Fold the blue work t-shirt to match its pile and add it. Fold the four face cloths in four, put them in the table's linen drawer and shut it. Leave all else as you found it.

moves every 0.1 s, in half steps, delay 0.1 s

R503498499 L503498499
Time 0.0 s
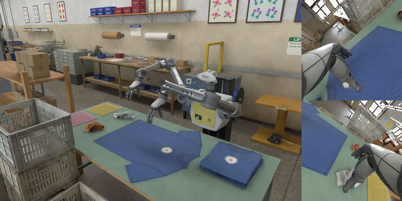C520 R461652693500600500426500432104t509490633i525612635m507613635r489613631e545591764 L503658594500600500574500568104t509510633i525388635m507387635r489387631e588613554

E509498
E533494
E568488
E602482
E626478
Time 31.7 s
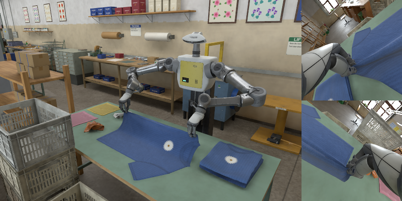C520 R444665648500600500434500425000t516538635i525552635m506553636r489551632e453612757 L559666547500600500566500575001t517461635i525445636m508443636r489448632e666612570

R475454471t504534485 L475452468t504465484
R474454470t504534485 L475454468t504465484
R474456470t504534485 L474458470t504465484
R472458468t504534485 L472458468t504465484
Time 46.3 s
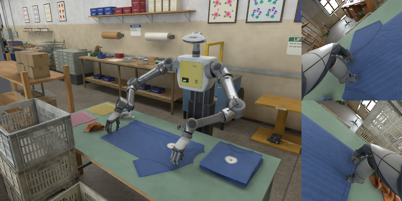C520 R423697622498600498434497425050t513518634i525584635m506583635r489584631e459632729 L535698524498600497566503575050t513483634i525416635m507416635r489416631e637633573

L501512502
L501510502
R500500500
R500502500 Lt500499501
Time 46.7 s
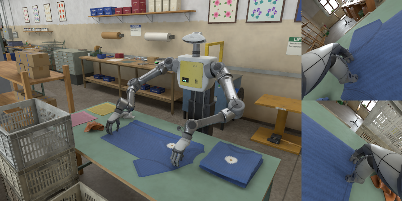C520 R423698622498600497434497425050t513518634i525584635m506583635r489584631e459633729 L535699524498600498566503575051t513483633i525416635m507416635r489416631e636634573

R500502500 L501508502
R500502500 Lt500498501
L503506503
R501502502
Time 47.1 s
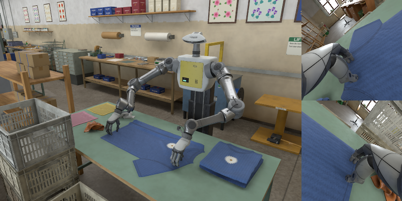C520 R423699622498600498434497425050t513517634i525584635m506583635r489584631e459633728 L535699524499600498566502575050t513483634i525416635m507416635r489416631e636634573

R501504502
Lt500498500
hold
Rt500501500
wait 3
R501504502t501504500i500497500m500496500r500497500 Lt501496500i500503500m500503500r500503500
R503504503t501505500i500495500m500495500r500495500 L504506505t501495500i500505500m500505500r500505500
R505504506i500495500m500495500 L505506506r500505500
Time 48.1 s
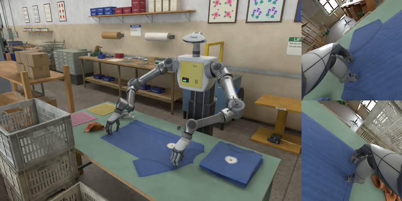C520 R423699622498600498434497425049t513518634i525583635m506583635r489584631e459633728 L535699524499600498566502575049t513482634i525417635m507417635r489416631e636634573

R505506506i500495500m500495500r500495500 L505508506t501495500i500505500m500505500r500505500
R505506506t501504500i500495500m500495500r500495500 L505508506t501495500i500504500m500504500r500505500
R505506506t501504500i500495500m500495500r500495500 L505508506t501495500i500505500m500504500r500505500
R505506506i500495500m500495500r500495500 L504506507t501495500i500505500m500504500r500505500
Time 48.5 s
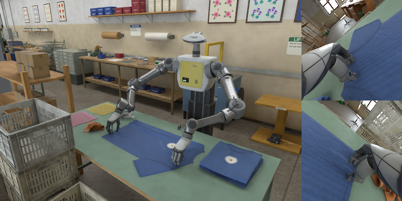C520 R424699623498600498434497425038t514522634i525576635m506576635r489577631e459633729 L536699525499600498566503575038t514478634i525423635m507423635r489423631e637634573

R507506505t501503500i500495500m500495500r500495500 L505506509t501495500i500505500m500504500r500505500
R507506505t501503500i500495500m500495500r500495500 L507508508t501495500i500505500m500505500r500505500
R508504506t500503501i500495500m500495500r500495500 L505506506t501496500i500505500m500505500r500505500
R508504506t500503501i500495500m500495500r500495500 L505506506t501496500i500505500m500505500r500505500
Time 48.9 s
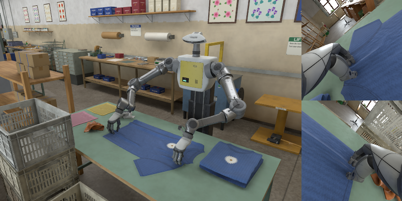C520 R425699624498600498434497425026t515527634i525570636m506569635r489570631e459634730 L537699526498600498566503575026t515472634i525430635m507429635r489430631e638634573

R508506506t501503501i500495500m500495500r500495500 L505506506t501496500i500505500m500505500r500505500
R507506508t501505500i500494500m500494500r500495500 L507506508t501496500i500505500m500505500r500505500
R507506508t501505500i500494500m500494500r500495500 L507506508t501496500i500506500m500505500r500505500
R508506506t501505500i500494500m500494500r500495500 L507506508t501497500i500506500m500505500r500505500
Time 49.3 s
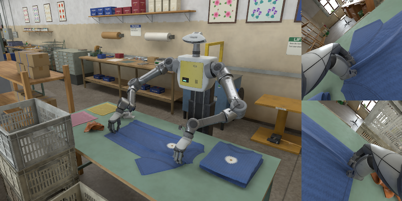C520 R425699625498600498434497425014t516532634i525563636m507563636r489563631e459634732 L538699527498600497566503575015t516467634i525436636m507436635r489437631e639634574

R507506505t501505500i500494500m500494500r500495500 L505506506t500497501i500506500m500505500r500505500
R505506506t501505500i500494499m500494499r500495500 L505506506t500497501i500506500m500505500r500505500
R504506505t501505500i500493499m500494499r500495500 Lt501496500i499507499m500505500r500505500
Rt501506500i500494499m500494499r500495500 Lt501495500i499508499m500506500r500505500
